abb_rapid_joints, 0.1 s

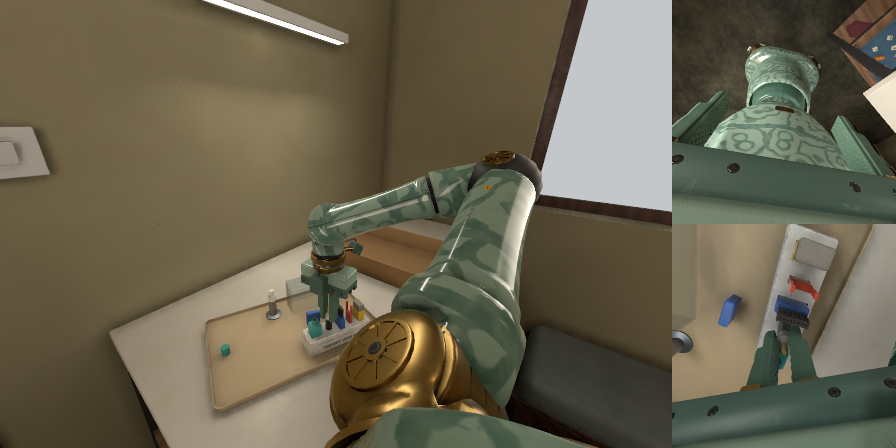R joints 70 129 -73 122 126 -80 -51, 250 -561 77, 1 -1 -100, -92 38 -1, 13. L joints 145 21 -92 120 164 -98 126, 325 35 235, -12 -1 -99, 0 -100 1, 110. Torso joints 179. Base. Head -81 21. Camera 157 -92 470, 15 -92 -36, -99 -16 0
T_ROB_R: MoveAbsJ [70.2,129.4,-73.1,122.2,125.5,-80.3,-50.8], vmax, fine, tool0;
T_ROB_R: g_MoveTo 12.9;
T_ROB_L: MoveAbsJ [144.6,20.9,-92.0,120.4,163.8,-98.0,125.5], vmax, fine, tool0;
T_ROB_L: g_MoveTo 110.0;
Set_torso [178.9];
Set_base [0.0,0.0,0.0];
Set_head [-80.6,20.8];

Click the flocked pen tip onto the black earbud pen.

T_ROB_R: MoveAbsJ [70.4,129.4,-72.6,122.0,126.0,-81.1,-50.5], vmax, fine, tool0;
T_ROB_R: g_MoveTo 7.8;
T_ROB_L: MoveAbsJ [144.5,20.9,-92.0,120.4,163.7,-98.0,125.5], vmax, fine, tool0;
